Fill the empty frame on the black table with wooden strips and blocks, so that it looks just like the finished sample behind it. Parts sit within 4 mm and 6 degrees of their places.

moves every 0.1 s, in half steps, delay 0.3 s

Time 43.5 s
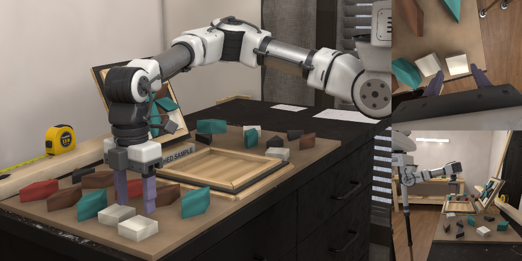C515 R470598483500600500576500435064e518528558

R503536499
R502520501
R500508500
hold
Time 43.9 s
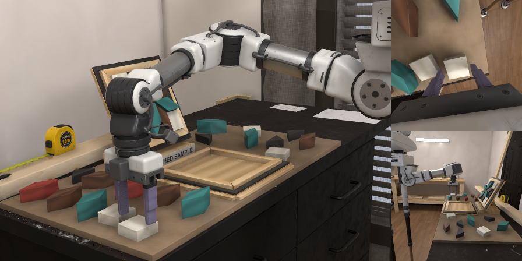C515 R470604483500600500576500435064e517532558

hold
hold
R500498500500500500484
hold
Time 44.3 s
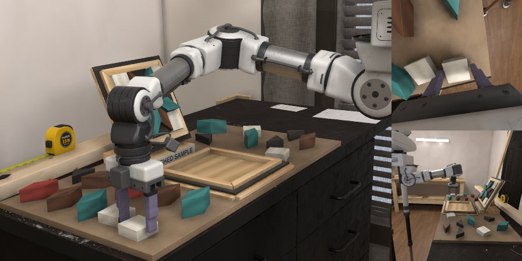C515 R470606483500600500576500435064e517532558

R500500500
hold
hold
hold
R501488503500500500492
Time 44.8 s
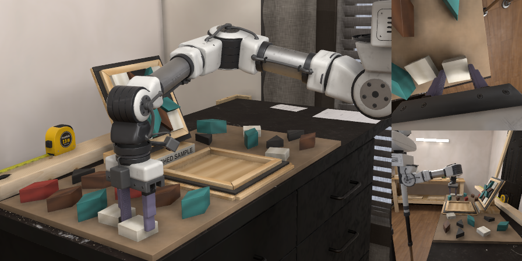C515 R470606483500600500576500435053e517532558

R502466505
R514448520500498500500
R534440546
R551448571500498500500
R561466584501496498500
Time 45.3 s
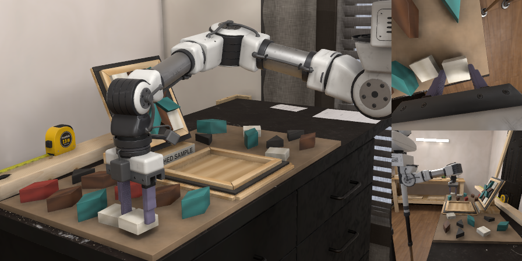C515 R471600485500600500577500436053e519529560

R564482589
R565492591499498497500
R565498591
R565502591500498500500e594508570
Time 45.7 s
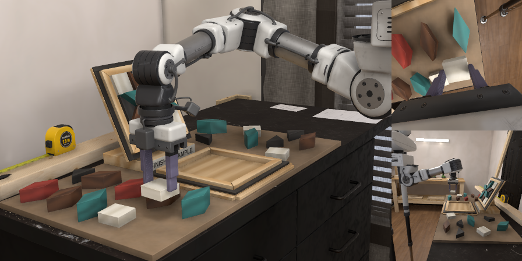C515 R484592502500600500578501437053e534523576

R566506589500496500500
R566510589
R566514589501498498500
R566520589501498498500
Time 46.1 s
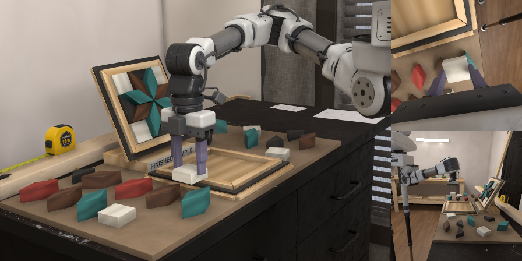C515 R498592522499600500579500439053e555524591

R555522577501498498500
R542524555501496498500
R525520532
R508510513
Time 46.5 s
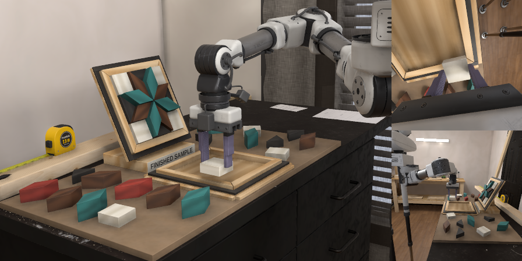C515 R512596540500600500580500440053e578527600

R501502503500500500500
hold
hold
R500510500499500502500
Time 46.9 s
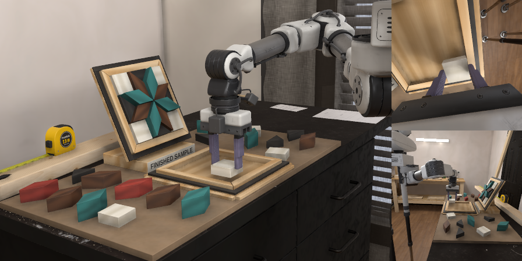C515 R515598544500600500581500441053e583529601

R499520497
R499520496
R501516492
R500514494
R501512498
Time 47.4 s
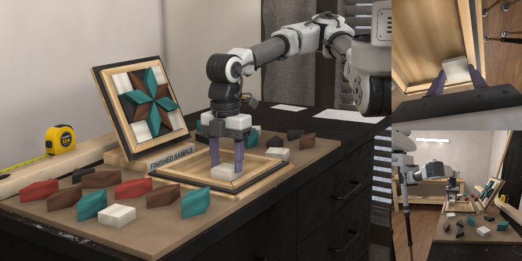C515 R515602544500600500581500441053e583530602

hold
hold
hold
R500500500500500500510
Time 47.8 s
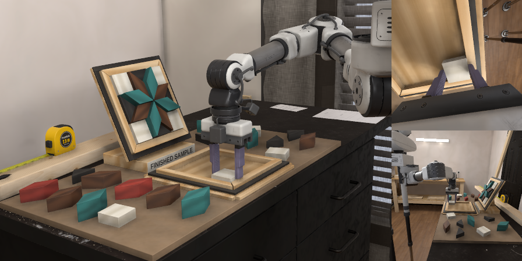C515 R515604543499600500581500441053e582531602

hold
hold
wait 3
R496492499
R491474495
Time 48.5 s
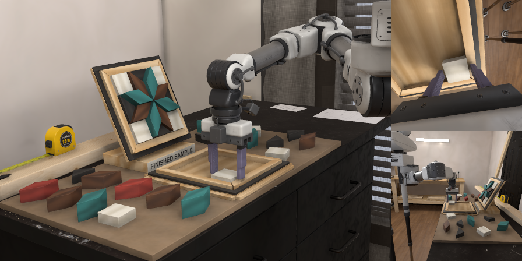C515 R515604543499600500581500441063e582531602

R473466480500498500500
R445472457500496500500
R427484442
R420490438500498500500
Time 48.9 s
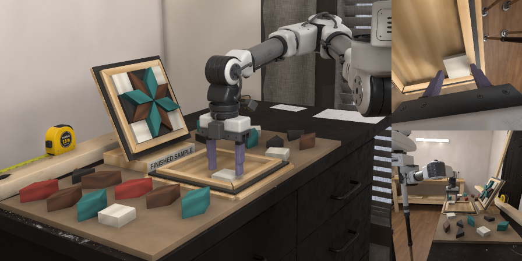C515 R512599541499600500581501442063e579529601

R420494439500498500500
R422494440500498500500
R420496438502496501500
R420498438
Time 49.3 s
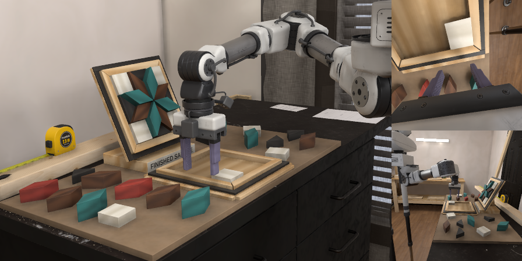C515 R496597528500600500582500443063e557528593

R420500438499498502500
R422500440499498502500
R422502440
R420504438499498502500
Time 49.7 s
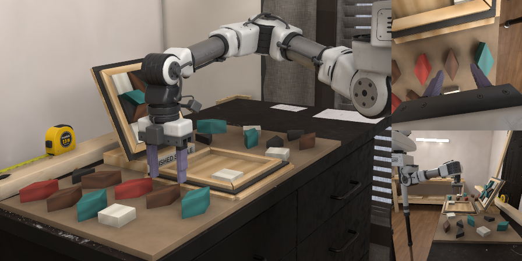C515 R478596515500600500584500445063e538528581

R428506445499496502500
R446506460500496500500
R468504476
R487502489499498502500
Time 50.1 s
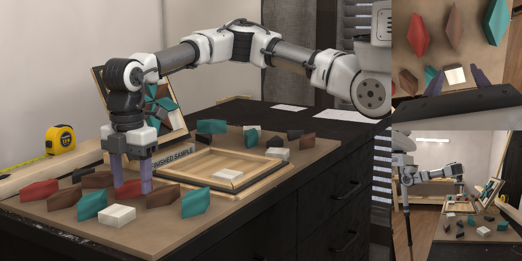C515 R462597502500600500585500447063e523531567

hold
hold
hold
hold
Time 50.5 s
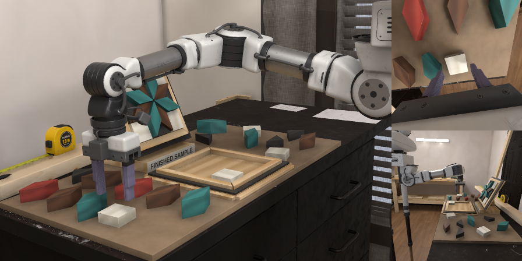C515 R457597499500600500585500448063e520532563

R499526502
R501550503
R502546501
R500528500
hold
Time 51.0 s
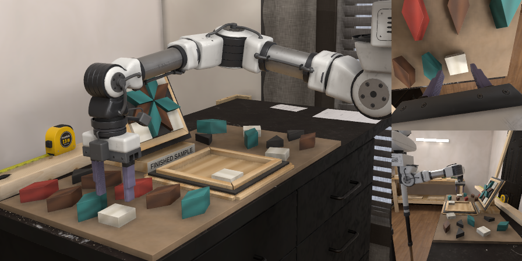C515 R457601499500600500585500448063e520535563

R500504500
hold
hold
R500500500500500500485
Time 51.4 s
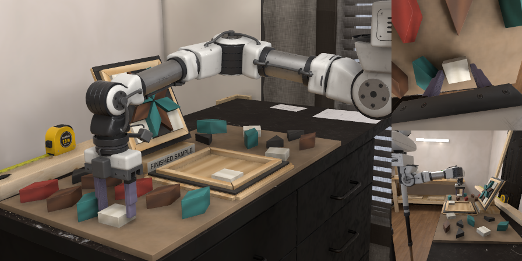C515 R458606499500600500585500448063e519537563

hold
hold
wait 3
R500488500
R501466503500500500492
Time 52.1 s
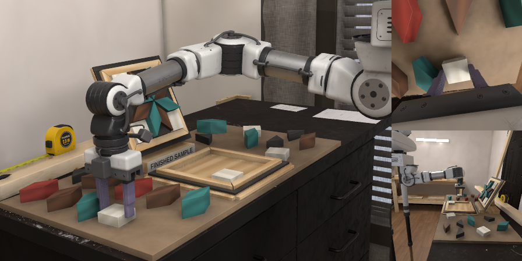C515 R458606499500600500585500448053e519537563

R510450520500502500500
R523444549500504500500
R533450573500504500500
R541468587
